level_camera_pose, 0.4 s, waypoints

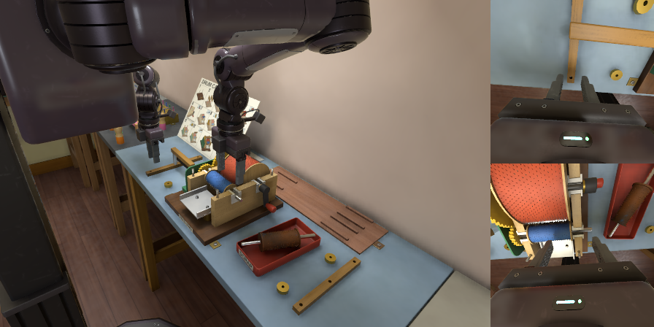R -27 420 688, 0 100 0, 62 0 -79, 75. L -310 516 937, 0 100 0, 62 0 -79, 34. Base. Camera 1444, 2 49 87, 100 -4 0
R493605422500600500562500421075 L422629484500600500562500421034 B500500500

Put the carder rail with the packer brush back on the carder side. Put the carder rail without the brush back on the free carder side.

R508605400500600500562500421034 L423629484500600500562500421034
